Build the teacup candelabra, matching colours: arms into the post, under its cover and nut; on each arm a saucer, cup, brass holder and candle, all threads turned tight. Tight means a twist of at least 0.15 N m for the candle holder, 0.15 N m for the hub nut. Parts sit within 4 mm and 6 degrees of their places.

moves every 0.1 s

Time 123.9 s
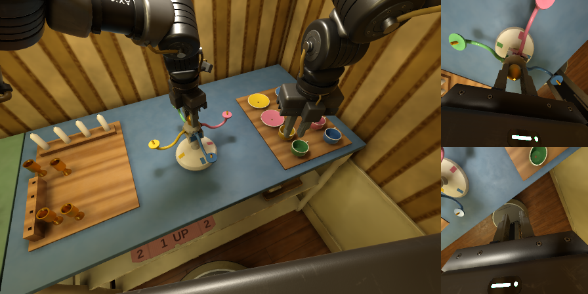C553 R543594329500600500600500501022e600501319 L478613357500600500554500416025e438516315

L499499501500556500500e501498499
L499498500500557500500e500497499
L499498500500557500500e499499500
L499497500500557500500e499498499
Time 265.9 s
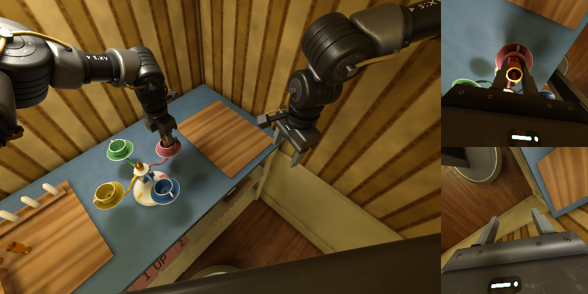C553 R543615329500600500462500592070e598521329 L451643364500600500566500425030e420542320

L499500500500557500500e499500500
L499500500500557501500e499500500
L499500500501557501500e501499500
L499500500501556500500
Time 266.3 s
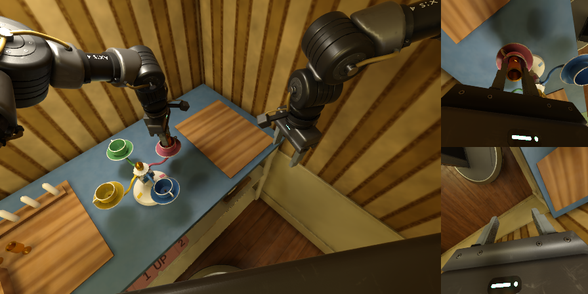C553 R543614329500600500462500592070e598521328 L451643364500600500489500401030e420542320

L499500500500557500500
L500500500500557500500
L500500500501544500500
L500500500501522500500
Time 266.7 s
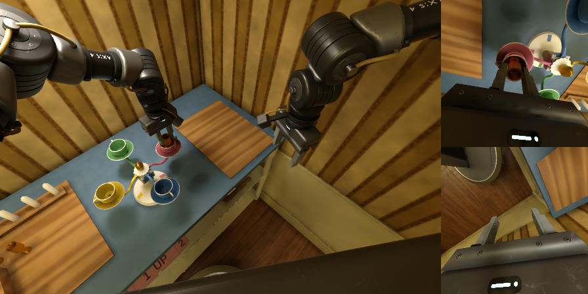C553 R543614329500600500462500592070e598521329 L451643364500600500423500436030e423537320

hold
hold
L500500500500499500510
hold
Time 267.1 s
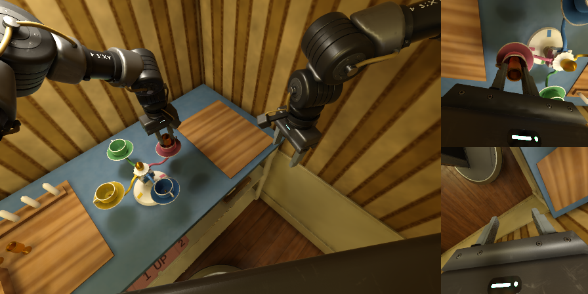C553 R543614329500600500462500592070e599521329 L451643364500600500420500440032e424537320

hold
hold
L500500500500497500500
L500500500500477500500
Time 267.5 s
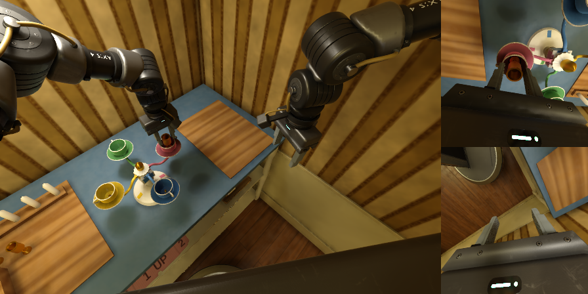C553 R543614329500600500462500592070e599521329 L451643364500600500421500439040e423537320

L500500500500456500500
L500500500500446500500
L499500500500444500500
L499500500500443500500
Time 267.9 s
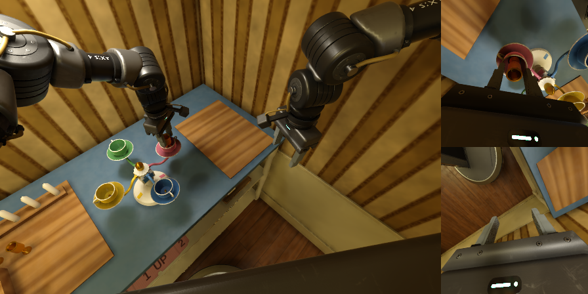C553 R543614329500600500462500592070e599521328 L451643364500600500481500402040e420542320

L500500500500443500500
L500499500500444500500
L500500499500443500500
L500500500500443500500
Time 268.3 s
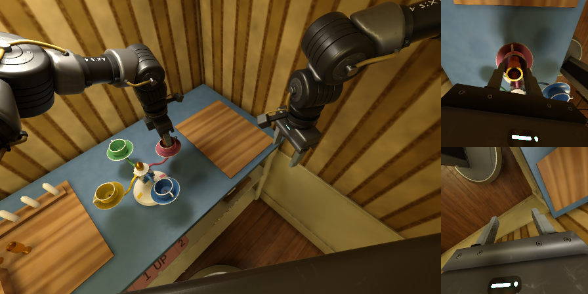C553 R543614329500600500462500592070e599521329 L451643364500600500560500420040e417548320

L500500500500443500500
L500500500500444500500e498507500
L500500500500444500500e500499501
L500500499500444500500
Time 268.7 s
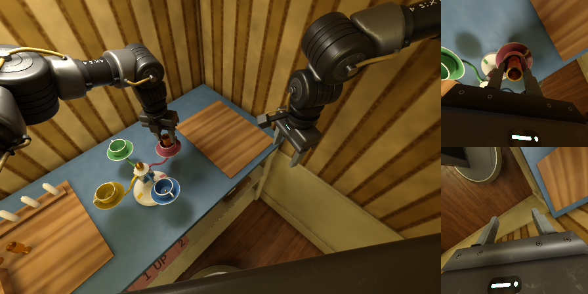C553 R543615329500600500462500592070e599521328 L451643364500600500600500491040e416551319

L500500499500444500500e499499500
L500500500500443500500e501497500
L500499500500443500500e501499501
L500500500500442500500e500500500
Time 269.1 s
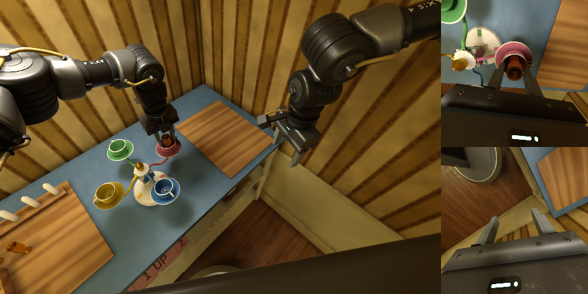C553 R543615329500600500462500592070e598521329 L451644364500600500574500568040e416552319

L500500500500447500485e500500499
L500500499500467500500
L500499500500487500500
hold
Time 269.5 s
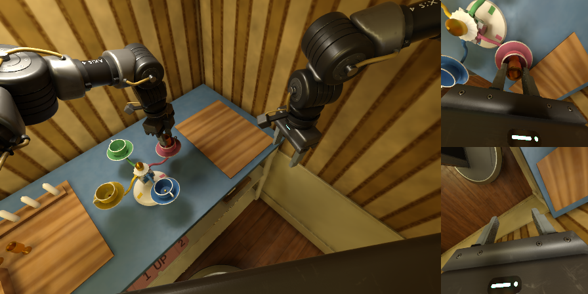C553 R543615329500600500462500592070e599521328 L451643364500600500531500595031e416551319

L500500499499504500500
L499499499500521500491
L499499500500540500500
L499498500500549500500e504484501
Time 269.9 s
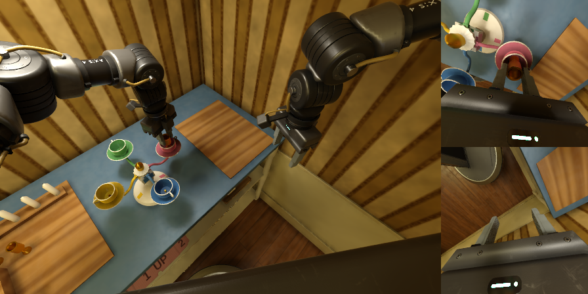C553 R543615329500600500462500592070e599521328 L451643364500600500557500582030e416549319

L500497500500551500500
L500497500500550501500
L500497500500551501500
L500497501500550500500
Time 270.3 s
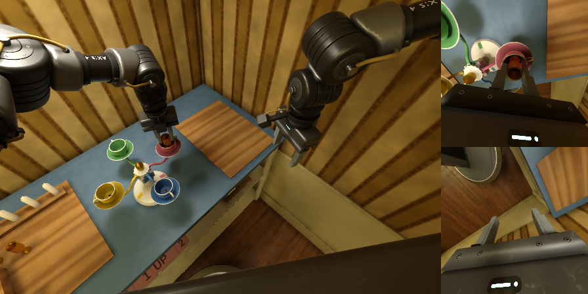C553 R543614329500600500462500592070e599521328 L451642364500600500598500521030e419543320

L500497501500550500500e503491500
L500497500501551500500e502496500
L501498500501551500500e501498500
L501498500500551500500e500500500
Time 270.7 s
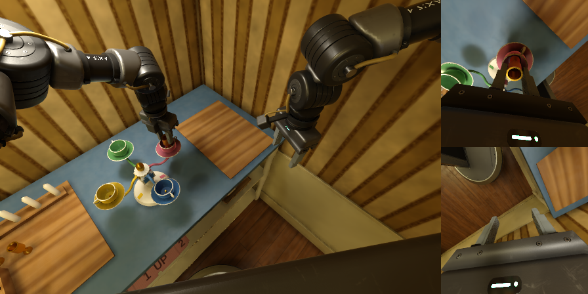C553 R543615329500600500462500592070e599521329 L451643364500600500586500449030e420542320

L500498500500547500500
L499498500500531500500e499499500
hold
hold
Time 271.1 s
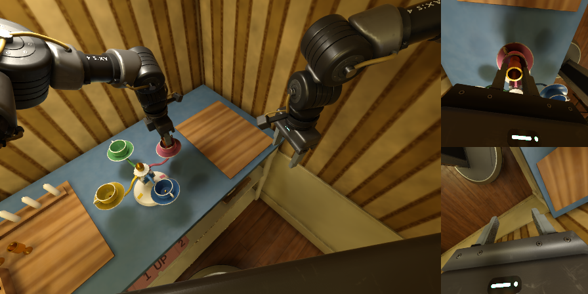C553 R543615329500600500462500592070e598521329 L451643364500600501555501417030e419542320

hold
L500498500499500500512
hold
hold
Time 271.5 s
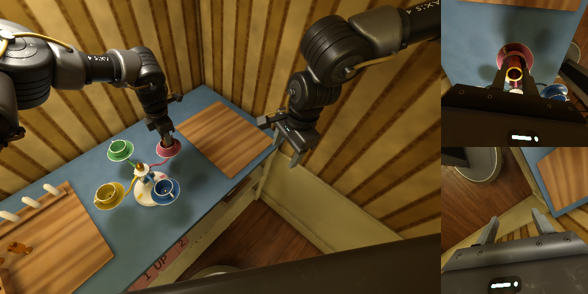C553 R543616329500600500462500592070e598522329 L451643364499600500555500417031e420543320

hold
L499497499
L499482499500498500500
L496467498500493500505
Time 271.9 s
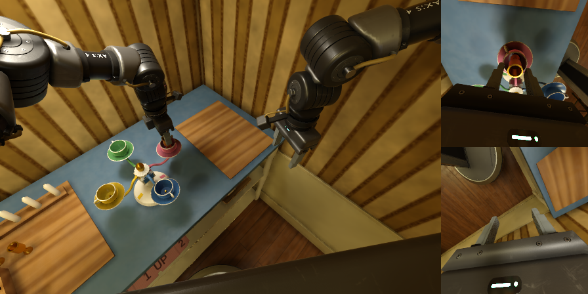C553 R543616329500600500462500592070e598522329 L451640364500600500556500417042e419540319

L480471490500481500500
L461483481500471499500
L449493477500467499500
L446497476500467500500
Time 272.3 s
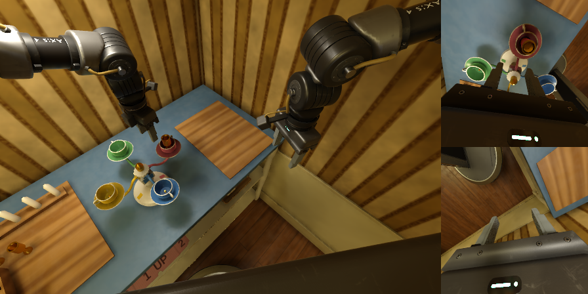C553 R543616329500600500462500592070e598522329 L437631358500600500582500443047e401535314

L448500476499468500500
L449501476499468500500e452501474
L450503476500468500500e455502472
L453505478500468500500
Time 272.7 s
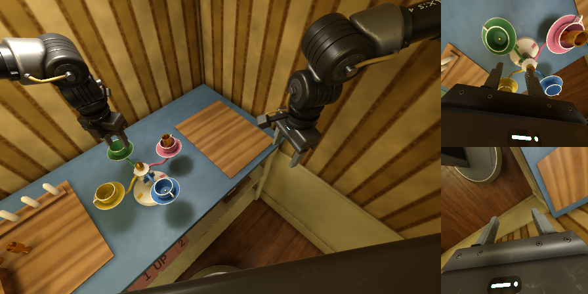C553 R543615329500600500462500592070e598521328 L415630348500600500599500487047e381535304

L464512484500471500500
L478519490499477500500
L491514496499487500500
hold
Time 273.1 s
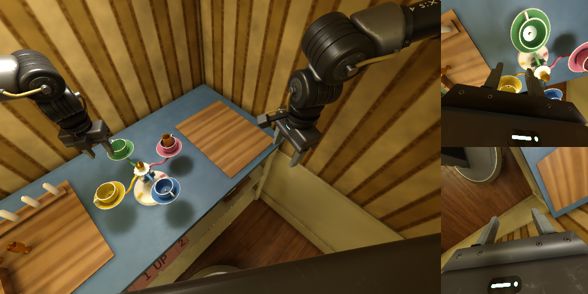C553 R543614329500600500462500592070e599521329 L405636343501600500598499520047e373540298

hold
hold
hold
hold
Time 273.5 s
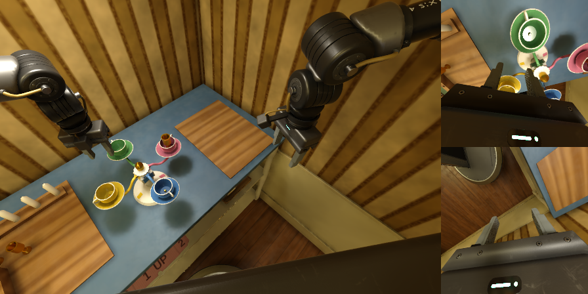C553 R543615329500600500462500592070e598521329 L404636343500600500598500521047e373540299

B500500505
B500500518
B500500536
L497501499 B500500551
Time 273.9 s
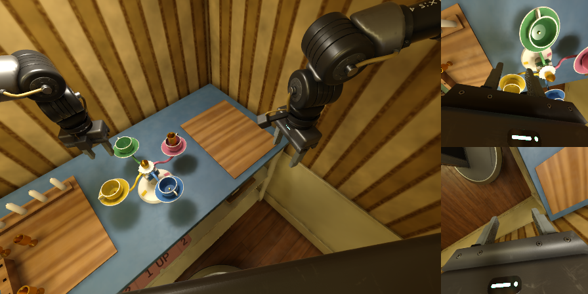C553 R543615329500600500462500592070e598521328 L404636343500600500598500520047e372539298

R496499500 L496501498 B500500560
R496499500 L497501498500499500500 B500500558
B500500551
B500500535
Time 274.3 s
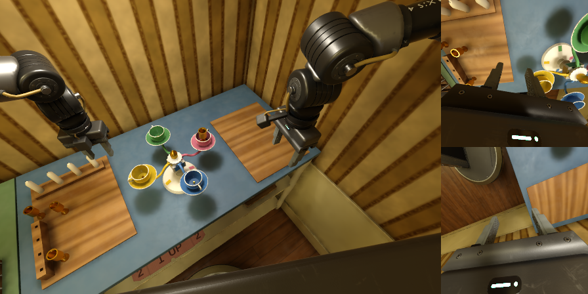C553 R543614329500600500462500592070e599521329 L404636343500600500598500521047e374540298

B500500517
R504500499 L504499502
L503499502500501500500
hold
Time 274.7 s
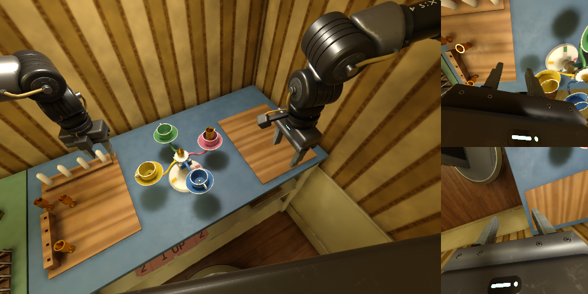C553 R543614329500600500462500592070e598521328 L404636343500600500598500521047e373540299

R499500500
hold
L499500499
hold
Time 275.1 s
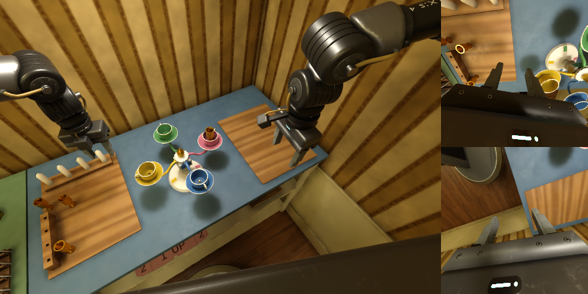C553 R543614329500600500462500592070e599521329 L405636343500600500598500520047e373540299

hold
hold
hold
L487508494500490500500
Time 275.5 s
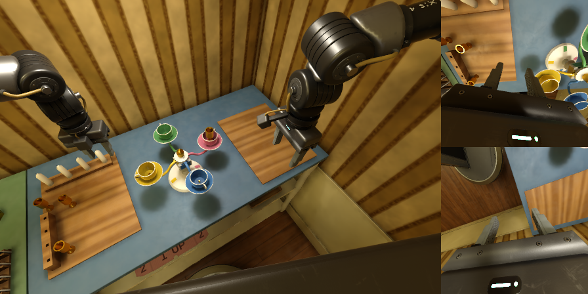C553 R543614329500600500462500592070e599521329 L404636343500600500598500520047e373540298

L474517488500479500500
L464524483500472500500
L460527481500469500500
L458528480500467500500
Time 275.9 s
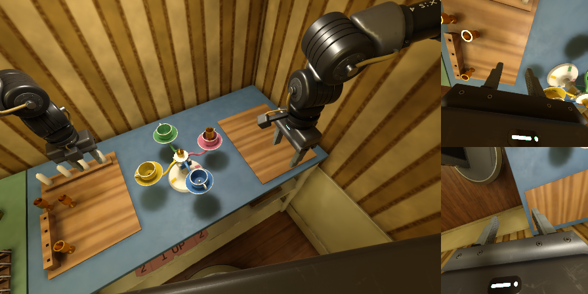C553 R543614329500600500462500592070e599521329 L391645337500600500584500555047e364547291

L458528480500466500500
L458527481500466500500
L458528480500467501500
L460527481500468501500e487514478
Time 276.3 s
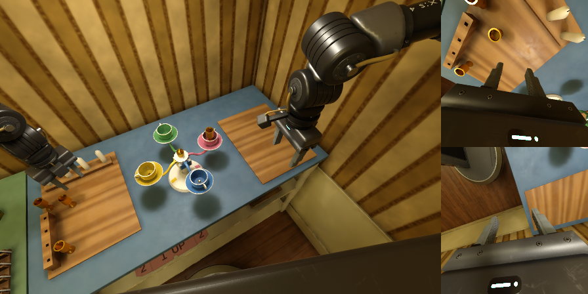C553 R543614329500600500462500592070e599521329 L373657329500600500548500588047e356555280

L460527481500468500500e489514481
L466522484500473500500
L474517488500479500500
L486509494501489500500
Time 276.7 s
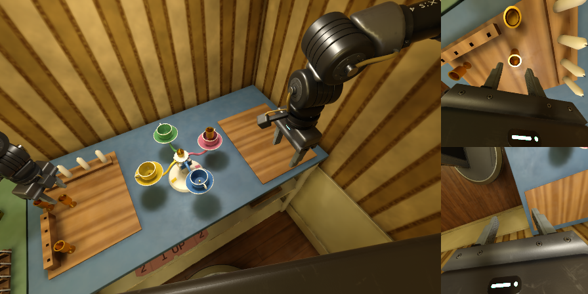C553 R543614329500600500462500592070e599521329 L359667322501600499509501600047e352561274

L495503497501496501500
hold
hold
hold
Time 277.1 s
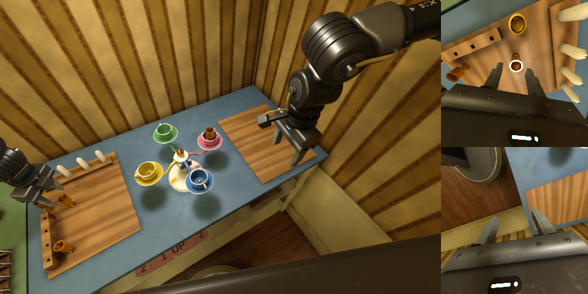C553 R543614329500600500462500592070e599521329 L357667321500600500506500600047e351561272

hold
L502509502
L503518504500501500500
L502521503
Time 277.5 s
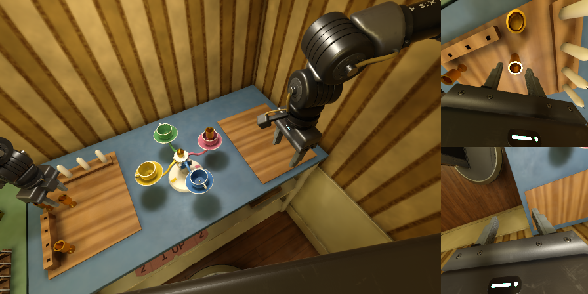C553 R543614329500600500462500592070e599521329 L358672323500600500506500600047e353564274

L500519501
L500514500
L500509499
hold
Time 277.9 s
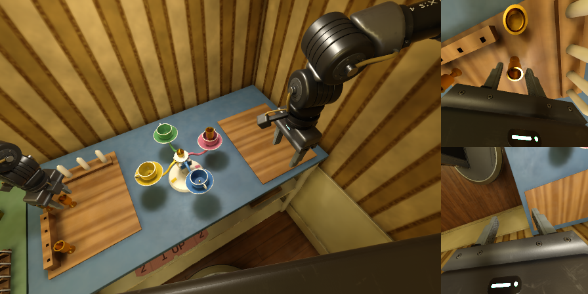C553 R543614329500600500462500592070e599521329 L358678322500600500507500600047e355568276

L500501500
hold
L500500500500500500460
L500500500500500500460
L500500500500500500460
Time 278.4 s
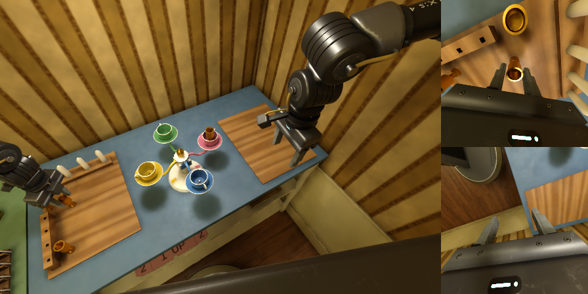C553 R543614329500600500462500592070e599521329 L358678323500600500507500600031e355568276

L500500500500500500465
hold
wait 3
L500485500
L500469500500499500500
